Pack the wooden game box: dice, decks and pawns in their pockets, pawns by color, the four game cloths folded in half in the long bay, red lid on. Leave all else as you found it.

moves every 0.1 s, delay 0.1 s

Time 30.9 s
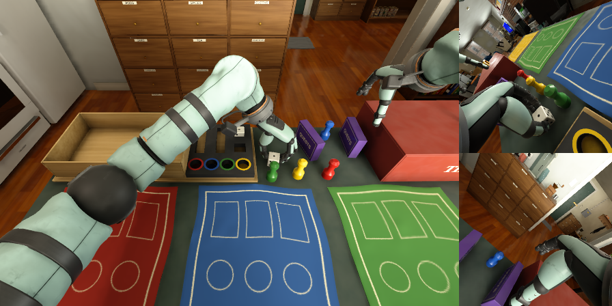C548 R577571345500600510507490599081t513490603i517587605m503590605e619523256 L527596330500600500402500519024t512480604i518444606m504443605e453571289 E500528

Lt501497499i500503499m500499500
Lt501490498i500507498m500500499
Lt501485497i500510498m500502499
Lm500504499
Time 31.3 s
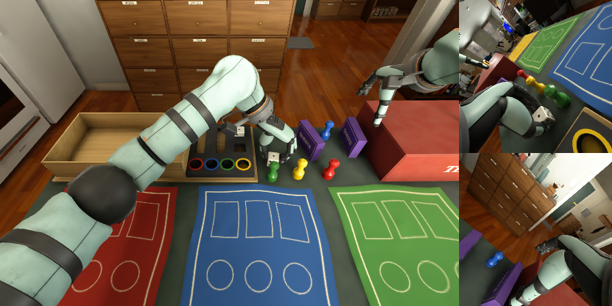C548 R577571345500600510507490599081t513490603i517587605m503590605e619523256 L527596330500600500402500519023t513480604i518445605m504444605e453571289 E500528

Li499509497
Li499510497
hold
hold
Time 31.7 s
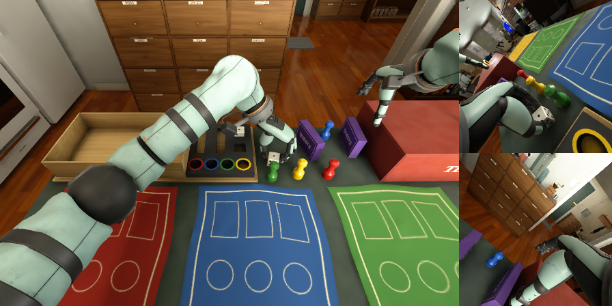C548 R577571345500600510507490599081t513490603i517587605m503590605e619523256 L527596330500600500402500519021t512479604i518446605m504445605e453571289 E500528

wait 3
L498496499
L498493499
L499488499
L499483499
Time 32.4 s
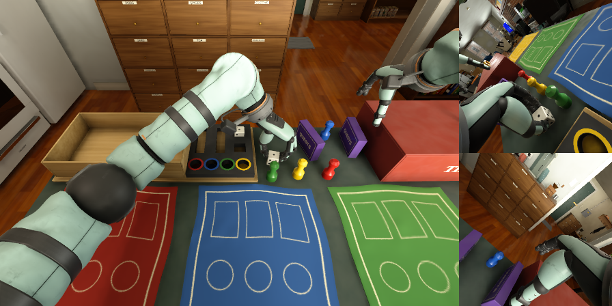C548 R577571345500600510507490599081t513490603i517587605m503590605e619523256 L527594330500600500402500519021t512479604i518446605m504445605e453570289 E500528

L497479499501500500500
L495478501
L489482503500497500500
R499498499 L484487505500495500500
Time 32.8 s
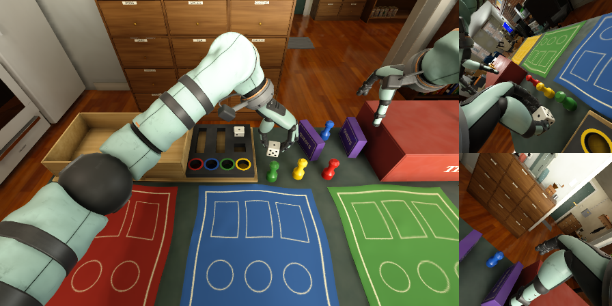C548 R577571345500600510507490599081t513490603i517587605m503590605e619523256 L526586331500600501402500519021t512479604i518446605m504445605e453566290 E500528

L480492506500494500500
L478496507500494500500
L478498507500494500500
L478499507500494500500
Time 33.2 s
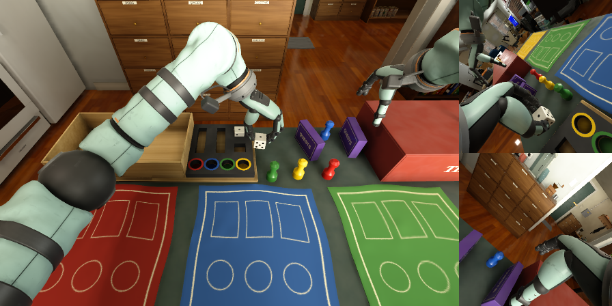C548 R577571345500600510507490599081t513490603i517587605m503590605e619523256 L517584334500600501400500510021t512479604i518446605m504445605e446565291 E500528

L479501507500494500500
L480503506500494500500
L485507504500496500500
L492511502
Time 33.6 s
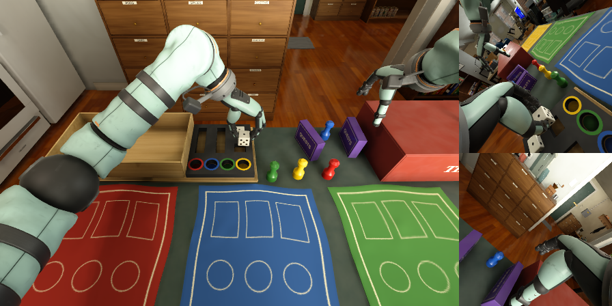C548 R577571345500600510507490599081t513490603i517587605m503590605e619523256 L509585337500600500400500501021t512479604i518446605m504445605e439567291 E500528

L496510500
L499505499
L499501498
hold
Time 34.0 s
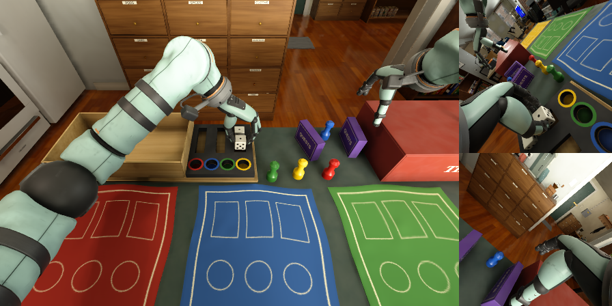C548 R577571345500600510507490599081t513490603i517587605m503590605e619523256 L508589338500600500400500500021t512479604i518446605m504445605e438569290 E500528

hold
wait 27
L499499499
L499501499
L499502499500499500500
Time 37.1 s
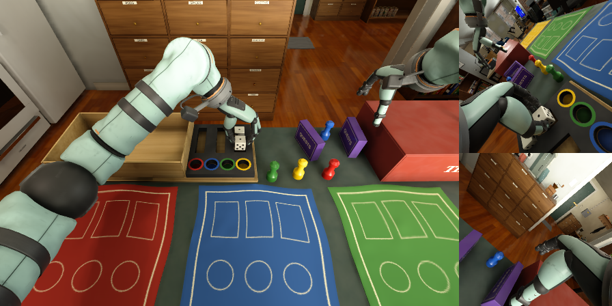C548 R577571345500600510507490599081t513490603i517587605m503590605e619523256 L507590338500600500400500500021t512479604i518446605m504445605e438570290 E500528

L500503498
L499504498
L499505499
L499504499500499500500
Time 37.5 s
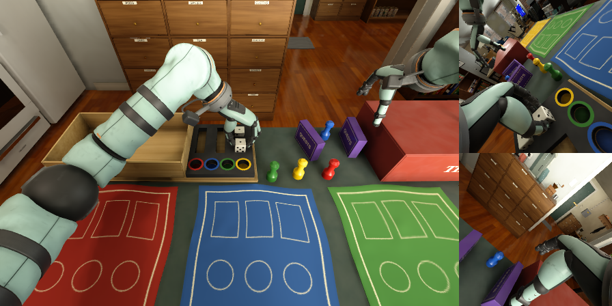C548 R577571345500600510507490599081t513490603i517587605m503590605e619523256 L508592338500600500400500500021t512479604i518446605m504445605e438571289 E500528

L499502499
L499501498
hold
hold
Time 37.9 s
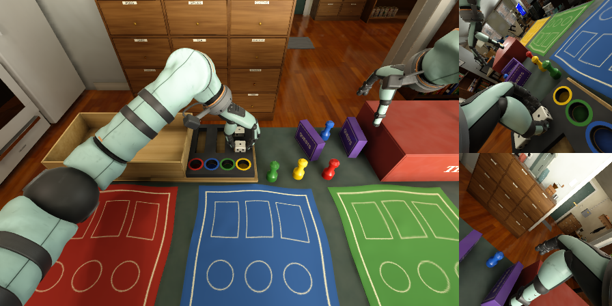C548 R577571345500600510507490599081t513490603i517587605m503590605e619523256 L508594337500600500400500499021t512479604i518446605m504445605e437572289 E500528

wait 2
Lt502490498i499508498
Lt501496499i500503499m500501499
Lt500501500i500499500m500499500
Li500499500m500498500
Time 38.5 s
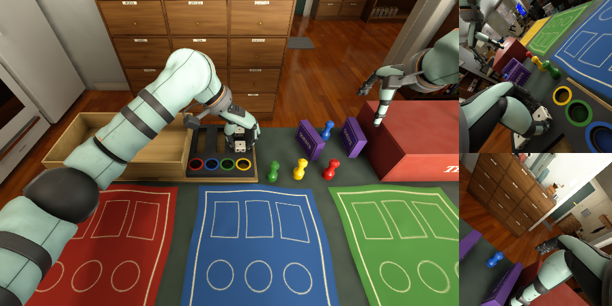C548 R577571345500600510507490599081t513490603i517587605m503590605e619523256 L508593337500600500400500499023t513480604i518445605m503444605e437572289 E500528

Lt500501500i500498500m500498500
Lt500502500i500498500m500497500
Lt500505500i500494500m500495500
Li500493500m500495500
Lt500502500i500495500
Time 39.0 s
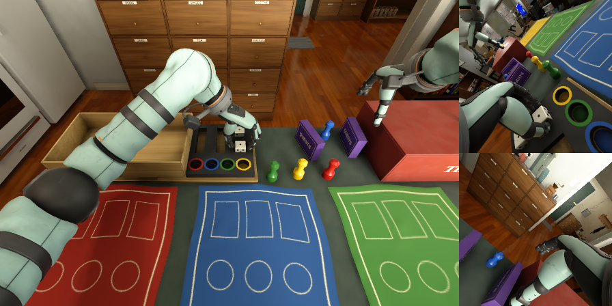C548 R577571345500600510507490599081t513490603i517587605m503590605e619523256 L508594337500600500400500499031t512484604i518440606m503440605e437572289 E500528

hold
hold
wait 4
L499493499
L499487499
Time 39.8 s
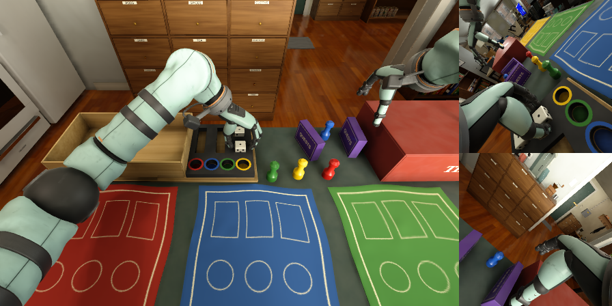C548 R577571345500600510507490599081t513490603i517587605m503590605e619523256 L508593337500600500400500499035t512485604i518437606m503437605e437572289 E500528

L499477499
L498467499
L493461496
L487460493500499499500
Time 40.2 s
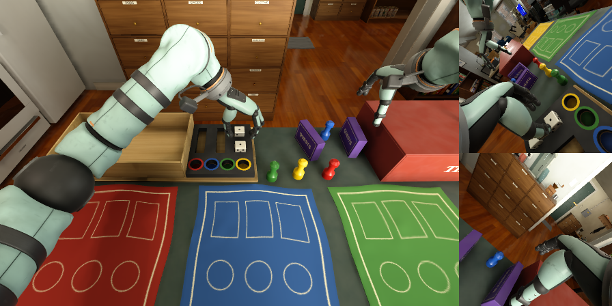C548 R577571345500600510507490599081t513490603i517587605m503590605e619523256 L507582337500600500400500499035t512485604i518437606m503437605e437567291 E500528

L482469492500494499500
L480480492500489500500
L478488491500486500500
L475492489500484500500
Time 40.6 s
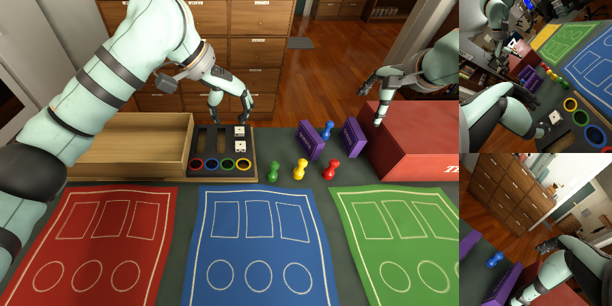C548 R577571345500600510507490599081t513490603i517587605m503590605e619523256 L500571334500600501401500487035t512485604i518437606m503437605e430561291 E500528

L471494487499483500500
L468493486499483500500e468503489
L467493486500484500500
L467493486500484500500
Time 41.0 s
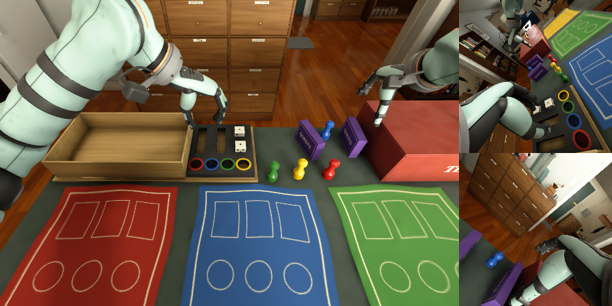C548 R577571345500600510507490599081t513490603i517587605m503590605e619523256 L487569329500600501407500462035t512485604i518437606m503437605e415561287 E500528

L467493486499483500500
L468493486499483500500
L468494486499484500500
L468493486499484500500
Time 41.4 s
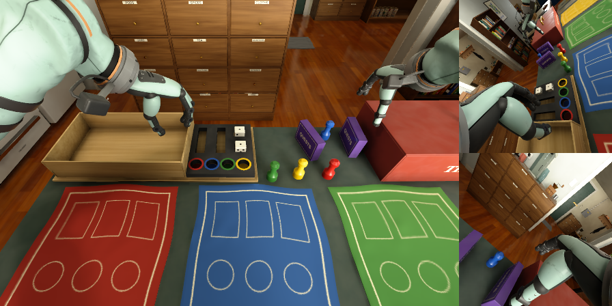C548 R577571345500600510507490599081t513490603i517587605m503590605e619523256 L473566323500600501420501440035t512485604i518437606m503437605e400559279 E500528

L468493487500484500500
L468493486500484500500e476491478
L467494486499483500500
L467493486499483500500
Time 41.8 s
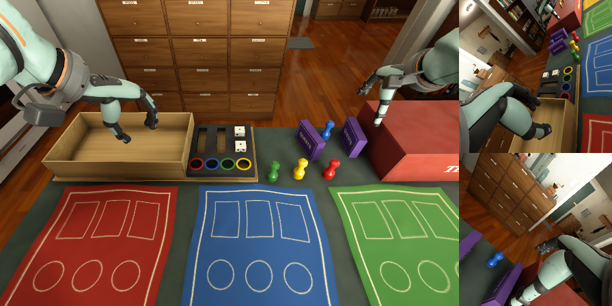C548 R577571345500600510507490599081t513490603i517587605m503590605e619523256 L459564318501600501437501422035t512485604i518437606m503437605e387554269 E500528

L468493486500484501500
L468493486500484501500
L468493486499484500500
L469493487499484500500
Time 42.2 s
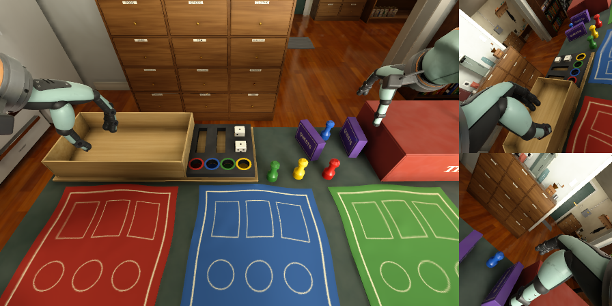C548 R577571345500600510507490599081t513490603i517587605m503590605e619523257 L445562312500600501459501409035t512485604i518437606m503437605e377546256 E500528

L471494488500485500500e489484471
L475495489500487500500
L483496492499491500500
L490496494500495501500
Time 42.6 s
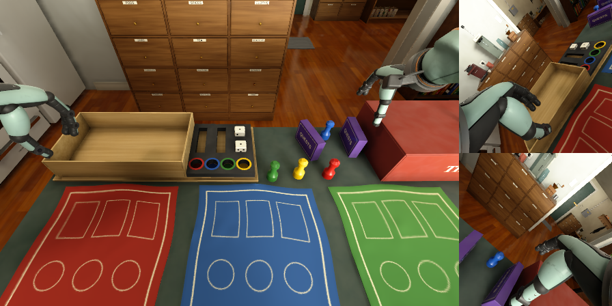C548 R577571345500600510507490599081t513490603i517587605m503590605e619523257 L433560307501600500479501402035t512485604i518437606m503437605e372538241 E500528

L495498497500498501500
L498499498500499500500
L500499499
hold
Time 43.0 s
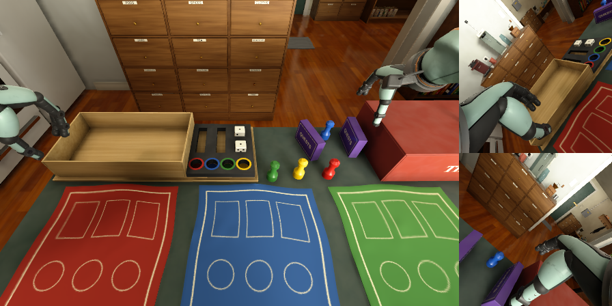C548 R577571345500600510507490599081t513490603i517587605m503590605e619523257 L431559306500600500483500402035t512485604i518437606m503437605e371535238 E500528

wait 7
Ri500502499
Rt500497499i500506498m500501499
Rt500490496i500513494m500507496
Rt500484491i500517490m500513492
Rt500483488i500520486m500515490
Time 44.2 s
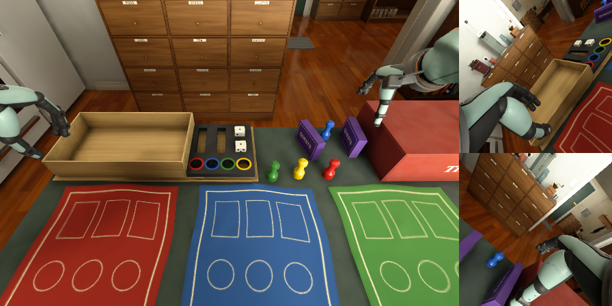C548 R577571345500600510507490599081t513486602i517591603m503591604e619523257 L432559307500600500483500402035t512485604i518437606m503437605e371535238 E500528

Rt498488490i500514489m500515489
Ri500508492
Rt499498497i501505494
hold
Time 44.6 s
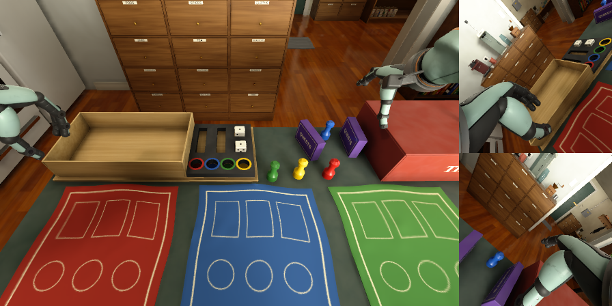C548 R577571345500600510507490599081t511470591i517609593m503609592e619523257 L432559307500600500483500402035t512485604i518437606m503437605e371535238 E500528

R500498499501501500500t502502502i500491506m501497503
R500500499t502508506i500492505m501491507
R500502499501500500500t501511508i500493505m500489508
R501506499502500500500i500494504m500494504
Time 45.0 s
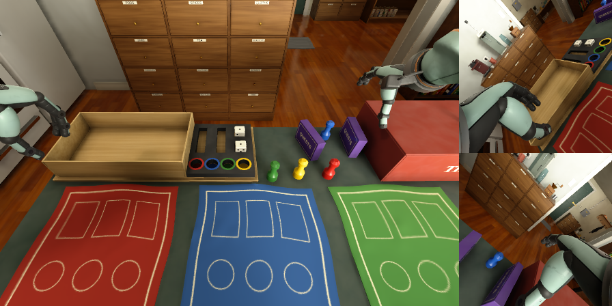C548 R577571346500599511508489599081t512472592i518604595m504607594e619523257 L432559307500600500483500402035t512485604i518437606m503437605e371535238 E500528

R502509498503500499500i500497503m500496503
R502511498504500499500t500500501i500501500m500499500
R501513499504500500500t500497498i500497501m500496502
R501514499503500500500t500498499i500498501m500499501
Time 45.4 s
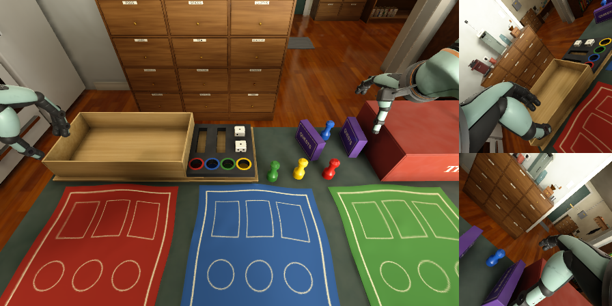C548 R578575345501599515507485599081t513480598i518600598m504600599e620525256 L432559307500600500483500402035t512485604i518437606m503437605e371535238 E500528

R501514499502500500500t500501500m500501500
R500514499t500505502i500496502m500499500
R500514499t500501501i501500500m500499500
R500514499t501500500i500501499m500500501
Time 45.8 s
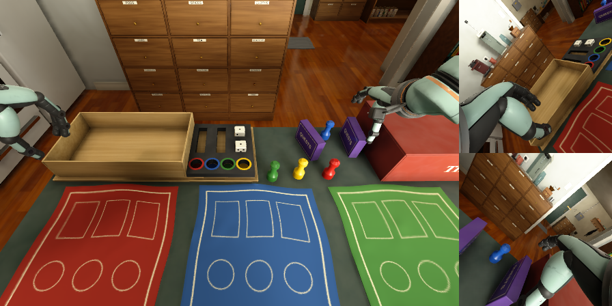C548 R578582346501598518507482598081t513480598i518598599m504599600e621528256 L432559307500600500483500402035t512485604i518437606m503437605e371535238 E500528

R500513499t500499500i500502499m500501500
R500512499
R500510499
R500507499
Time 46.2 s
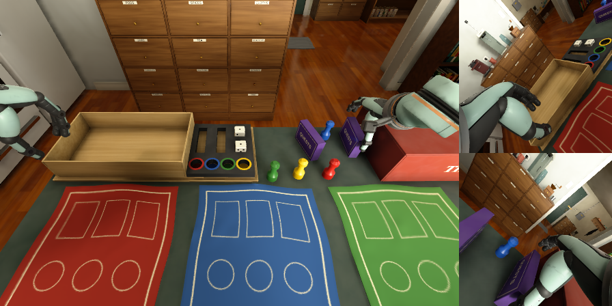C548 R578588346501598518507482598081t513481598i518598598m504599600e621530258 L432559307500600500483500402035t512485604i518437606m503437605e371535238 E500528

R500503499
hold
R500499498
hold
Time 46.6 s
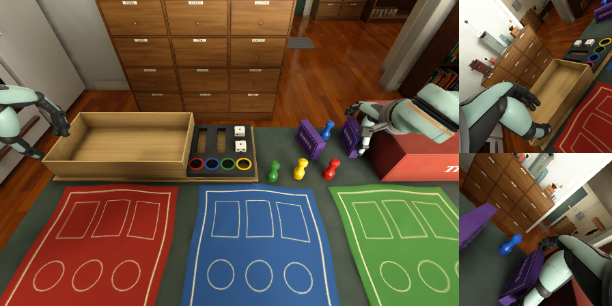C548 R578591346501598518507482598081t513481598i518599598m504599600e621531258 L432559307500600500483500402035t512485604i518437606m503437605e371535238 E500528

hold
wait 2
R501499500
hold
hold
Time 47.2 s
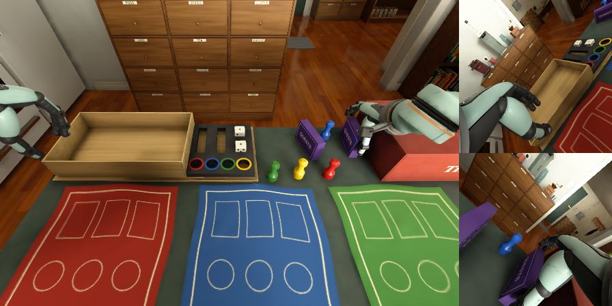C548 R578591346501598518507482598081t513481598i518599598m504599600e621531258 L432559307500600500483500402035t512485604i518437606m503437605e371535238 E500528

hold
R500499497t500505503i500496503m500495503
R500499495
R500499496i500495503m500495503
Rt500504502i500493504m500495503
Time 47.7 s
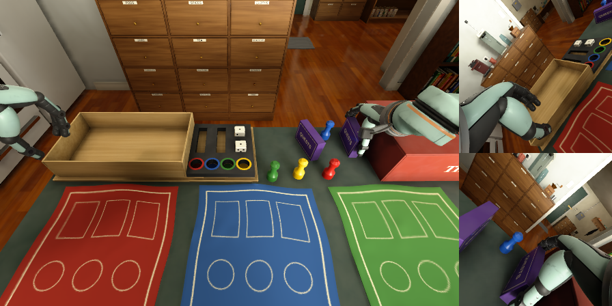C548 R578591345501598518507482598081t513484601i518596601m504595602e621531258 L432559307500600500483500402035t512485604i518437606m503437605e371535238 E500528

Rt500506503i500498501m500495503
Rt500501500m500495502
Rm500494501
Rt500505502i500494503m500498500
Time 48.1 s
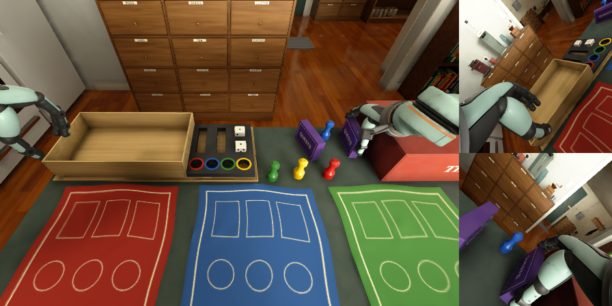C548 R578591345501598518507482598081t512487602i518595601m504591605e621531258 L432559307500600500483500402035t512485604i518437606m503437605e371535238 E500528

Rt500512504i500490504m500497501
Rt500518504i500487504m500496500
Rt501519504i500485505m500494501
Rm500493501
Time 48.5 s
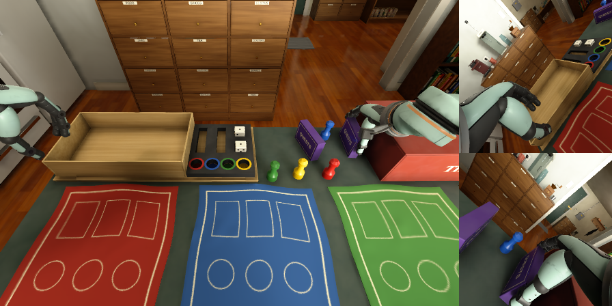C548 R578591345501598518507482598081t512491603i518594602m504590605e621531258 L432559307500600500483500402035t512485604i518437606m503437605e371535238 E500528

Rt500514503 L500499499
Ri499485505m500493501
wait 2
R500499499
R500498499
R500495499
R500492499
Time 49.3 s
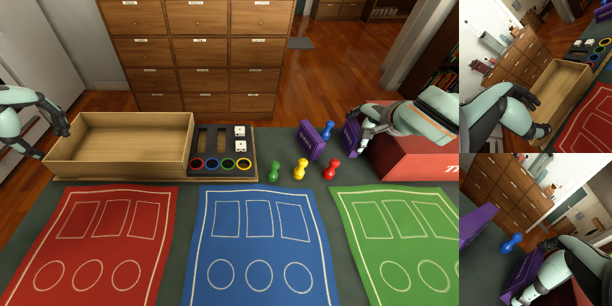C548 R578591345501598518507482598081t512491603i518594602m504590605e621531257 L432560307500600500483500402035t512485604i518437606m503437605e371535238 E500528

R500490499
R500490499
R500492499
R500494499
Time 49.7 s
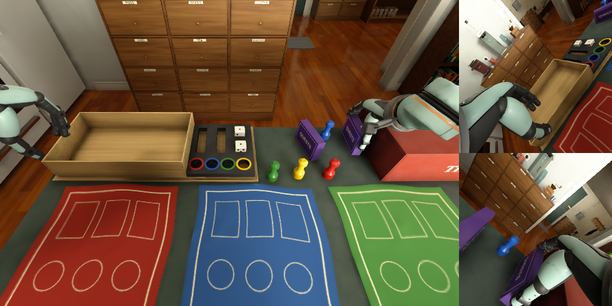C548 R578588345501598518507482598081t512490603i518593603m503589605e621530257 L432559306500600500483500402035t512485604i518437606m503437605e371535238 E500528

hold
hold
hold
R500495499
R500490499
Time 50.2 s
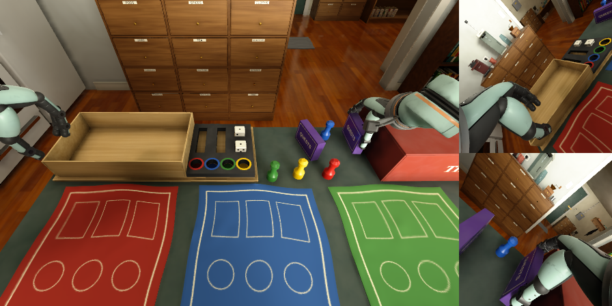C548 R578587345501598518507482598081t512490603i518593603m503589605e621530257 L432559306500600500483500402035t512485604i518437606m503437605e371535238 E500528

R500482499
R499475499
R496471499e496490501
R492469499e494488503
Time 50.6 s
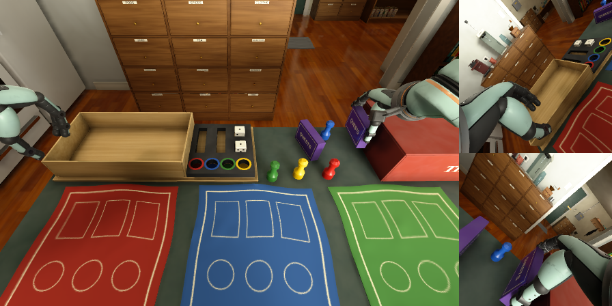C548 R578580345501598518507482598081t512490603i518593603m503589605e621527255 L432559306500600500483500402035t512485604i518437606m503437605e371535238 E500528

R482476499
R472486499501499500500
R467494499
R466497499501499501500
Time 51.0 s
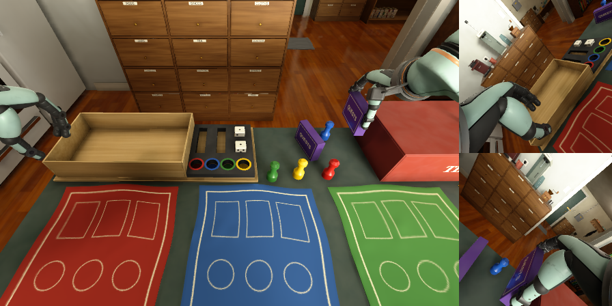C548 R570571345501598518507482598081t512490603i518593603m503589605e619524258 L432560307500600500483500402035t512485604i518437606m503437605e371535238 E500528

R466498499
R466498499501499501500
R466498499
R467498499500499501500
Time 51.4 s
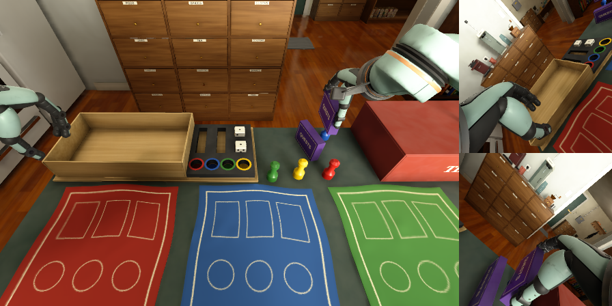C548 R555571345500598519506481598081t512490603i518593603m503589605e612523266 L432560307500600500483500402035t512485604i518437606m503437605e371535238 E500528

R467499499501499501500
R467499499501499501500
R467498499
R467498499501498501500
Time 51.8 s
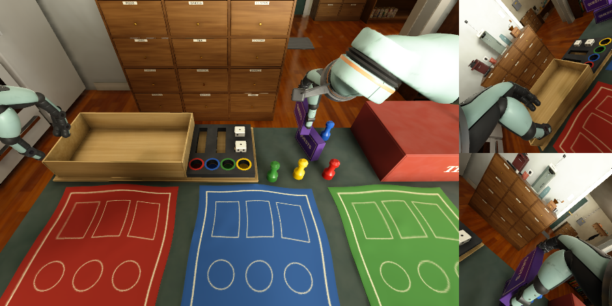C548 R540571345499598520505480598081t512490603i518593603m503589605e604522273 L432560307500600500483500402035t512485604i518437606m503437605e371535238 E500528

R467498499e475498516
R467498499e473497515
R466498498501499501500e472498514
R467499499e473500513
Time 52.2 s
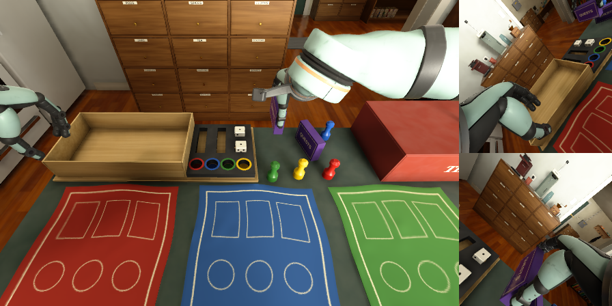C548 R526571345498598521504480598081t512490603i518593603m503589605e593520280 L432560306500600500483500402035t512485604i518437606m503437605e371535238 E500528

R468498499501499501500e472501512
R467498499e472504512
R467498499501499501500e472503510
R468499499501499501500
